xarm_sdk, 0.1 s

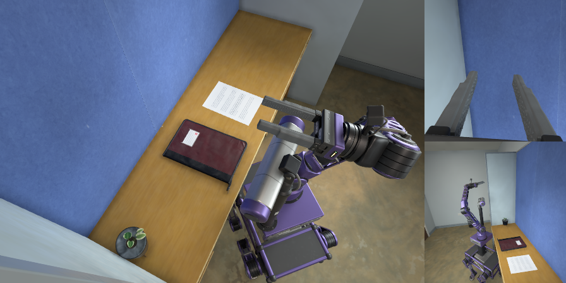R -58 229 1671, 56 80 21, 83 -54 -16, 50. Camera -310 402 2100, 47 -13 -87, -33 -94 -4
arm.set_servo_cartesian([-57.9, 229.1, 1671.4, -36.7, -74.7, -87.4])
arm.set_gripper_position(531)

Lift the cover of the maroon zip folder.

arm.set_servo_cartesian([-9.2, 204.7, 1673.6, -44.9, -73.6, -79.0])
